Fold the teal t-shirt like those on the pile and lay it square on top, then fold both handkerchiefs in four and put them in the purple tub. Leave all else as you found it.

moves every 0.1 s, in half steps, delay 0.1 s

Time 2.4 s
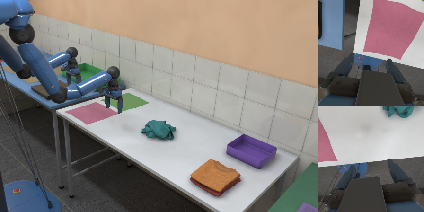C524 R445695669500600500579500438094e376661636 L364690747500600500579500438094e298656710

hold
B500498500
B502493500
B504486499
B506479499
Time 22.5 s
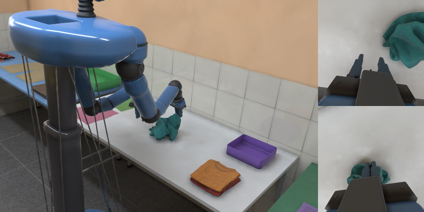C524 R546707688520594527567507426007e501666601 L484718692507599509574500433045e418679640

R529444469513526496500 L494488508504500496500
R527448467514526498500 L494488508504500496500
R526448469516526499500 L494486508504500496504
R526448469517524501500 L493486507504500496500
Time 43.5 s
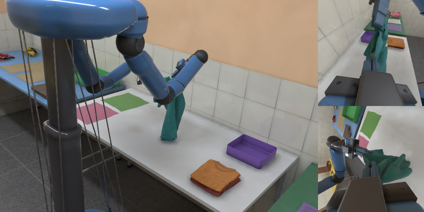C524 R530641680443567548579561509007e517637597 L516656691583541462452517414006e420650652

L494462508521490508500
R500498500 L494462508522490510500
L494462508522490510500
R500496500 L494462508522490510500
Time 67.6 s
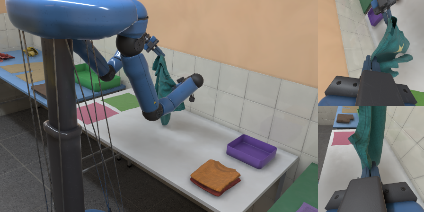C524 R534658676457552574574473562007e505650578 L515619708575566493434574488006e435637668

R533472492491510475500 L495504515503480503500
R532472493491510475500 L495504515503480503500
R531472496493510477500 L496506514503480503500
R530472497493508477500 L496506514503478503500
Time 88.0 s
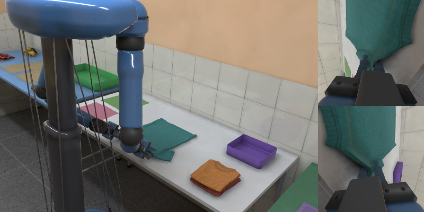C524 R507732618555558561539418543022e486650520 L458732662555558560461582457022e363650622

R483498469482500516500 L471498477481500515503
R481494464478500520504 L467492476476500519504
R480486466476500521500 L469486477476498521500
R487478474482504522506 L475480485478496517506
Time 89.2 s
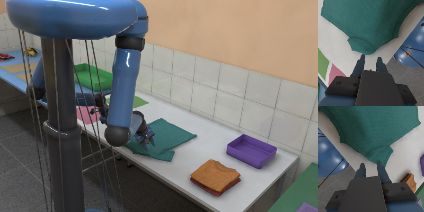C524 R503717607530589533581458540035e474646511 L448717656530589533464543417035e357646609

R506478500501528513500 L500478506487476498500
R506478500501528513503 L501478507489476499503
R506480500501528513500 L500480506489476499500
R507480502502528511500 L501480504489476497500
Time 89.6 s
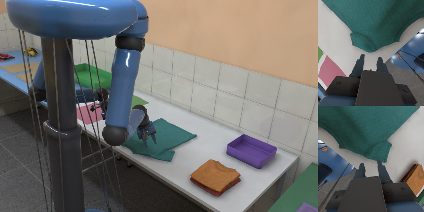C524 R504712607527592528592467521038e471647513 L448712657525592530481535408038e360647608

R507482502502528511500 L503482506489476497500
R506482503502528511503 L501484507489476499500
R506484503501530513500 L501486507489476499500
R506486503501530513500 L504486507489476497504
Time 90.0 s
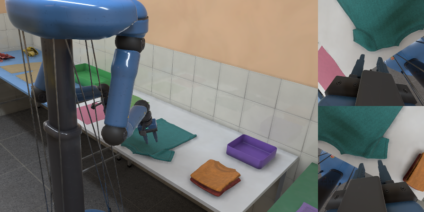C524 R505709608524594524597475502041e470649516 L448709658522594526497528404038e364648607

R506488503504528513500 L504488507489476497500
R507490505502526511503 L505490506489478499505
R506492503501522510500 L504494504492480500500
R503496503501518507500 L501496504493484498500
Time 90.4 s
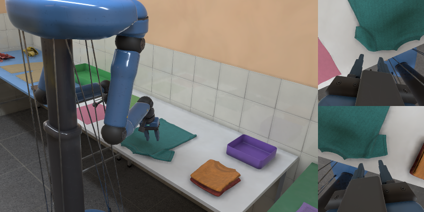C524 R507706609519596521596485478044e468650521 L449706660519596521517518403043e368650607

R503498503500514506500 L501498504494490500500
R501498501501508504500 L503500503497494500500
hold
R500500500
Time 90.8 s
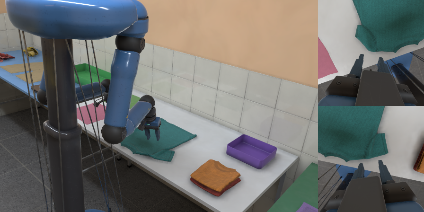C524 R507705609517597520595489470044e468651523 L450706661518596520524515404043e371651607

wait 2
B500498503
B502495514
B504490529
B505485545
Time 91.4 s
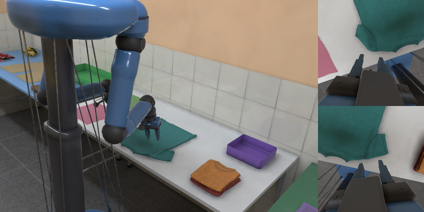C524 R507705610517596520595489472044e470651523 L449706661518596520526515405043e371651606

B506481556
B508478564
L501498499 B509477567
B508478566
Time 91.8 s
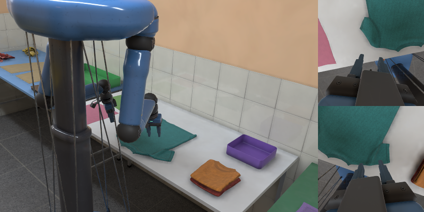C524 R508705620513596523599489488044e485651528 L442706660514596523541515410043e374651594

B507481560
B506484551
B505488539
B503492524
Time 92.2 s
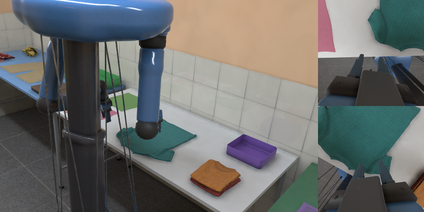C524 R508705631509597525599489506044e502651537 L435705659509596525557515419043e381651581

hold
hold
hold
hold
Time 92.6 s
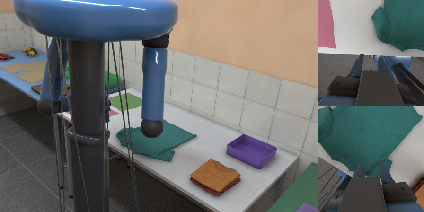C524 R507705634508597525599489510044e505651539 L434705658508596525560515422043e382651578

hold
hold
R502500511500504500500 L506500503
R504500526500508500500 L507500505499498501500
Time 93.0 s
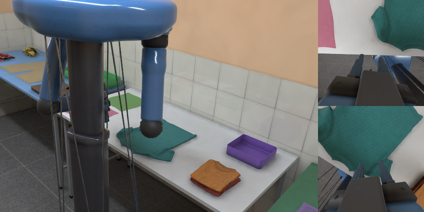C524 R507705634508596525599489510044e505651539 L433705658509596525560515422043e382651578

R505500541500510503500 L510500508496498501500
R506500554500514503500 L514502512496498501500
R506502567500518503500 L519502515494496500500
R509502578500520503500 L520502517493496501500
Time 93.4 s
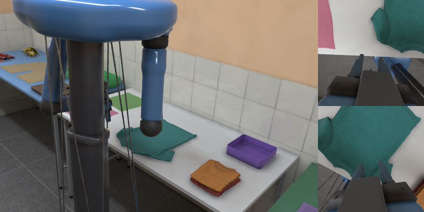C524 R508706642509597524600490502044e504654548 L436706660507597523561514422043e384653582

R510502583500522503500 L523502517494496503500
R510502583500524503500 L523502517494496503500
R508500584501524504500 L523502517493496501500
R508500584503522503497 L522502515493496501500
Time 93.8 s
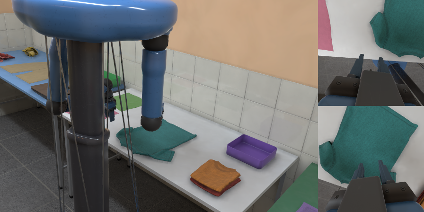C524 R510706660510597522599493485044e504657567 L441706664505598519564511424043e389655589

R509502581501522501500 L522502515493496501500
R509502581500522503497 L522502515493496501500
R510500583501522504500 L523502517493496501500
R510500583501522504500 L523500517493496501500
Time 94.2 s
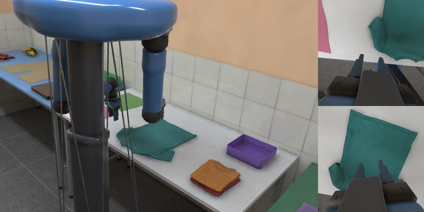C524 R512707679512597521595495468041e504656587 L445707667504599513566508425043e394656596

R509502581500522503500 L523500517494496503500
R509502581500522503500 L522502515494496503500
R509500581503522503500 L522502515493496501500
R509500581503522503500 L522502515493496501500
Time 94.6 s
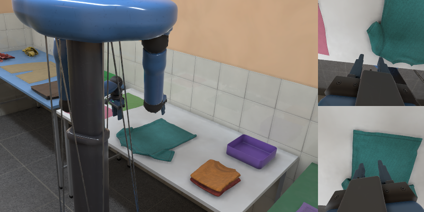C524 R514708697513597518588497453041e505651606 L451707671502600509568505427043e400657603

R507500582501522504500 L523500517493496501500
R509500581501522504500 L523500517493496501500
R508502571500520503500 L518502514494496503500
R506502557501516501500 L515502511496498501500
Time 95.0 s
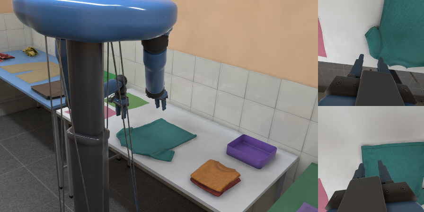C524 R516708713513598517580500440041e506639627 L455708674501600504570502429043e406657610

R503500543501512501500 L512500508497498500500
R503500527501508501500 L507500505
R501498513 L504498502
R500498503500500500500
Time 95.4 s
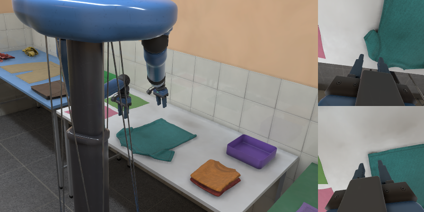C524 R517708725514598516572501431041e506627640 L458708677500600500572500430043e408656614

hold
hold
hold
hold
L497500500
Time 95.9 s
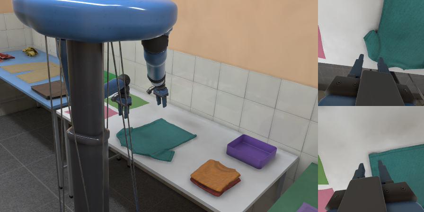C524 R517708726514598516572501430041e506626641 L459708677500600501572500430043e409656614

R499500499
hold
hold
hold
R500504500 L500504500
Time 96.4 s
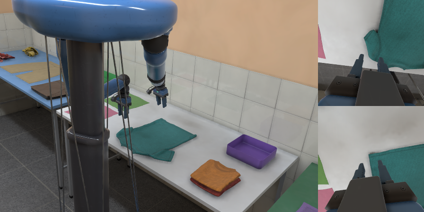C524 R517708726514598516572501430041e506626641 L458708677500600501572500430043e408656614

R500516500e500514500 L500516500e501516501
R500530500e500534500 L500530500e501534501
R500544500e500542500 L500542500e501542501
R500552500e500534506 L500550500e501542501
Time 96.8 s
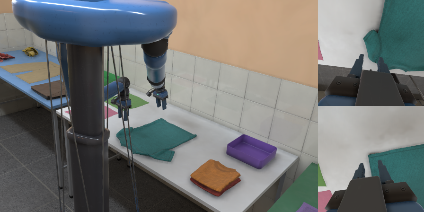C524 R517713726514598516572501430041e506629641 L458713677500600501572500430043e408660614

R500548500e500534506 L500548500e501540501
R500538500e499538501 L500540500e501540501
R499534501e500540500 L500536500e501540501
R500536500e500540500 L499536499e501540501
